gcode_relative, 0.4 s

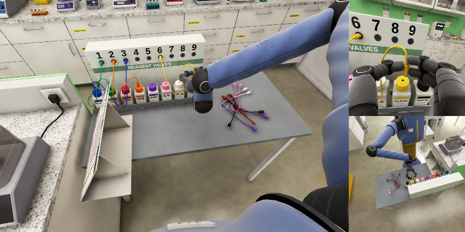R 796 -302 1005, 97 -21 -13, -20 -98 7, 6, tips 0 -17 158, 15 9 160, -15 14 160. Base. Camera 130 -28 1508, 62 -16 -77, -25 -97 0

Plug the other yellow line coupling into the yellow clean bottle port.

G91 G1 X13.1 Y-1.3 Z-9.8 A-0.9 B-5.6 C0.2 S0.0
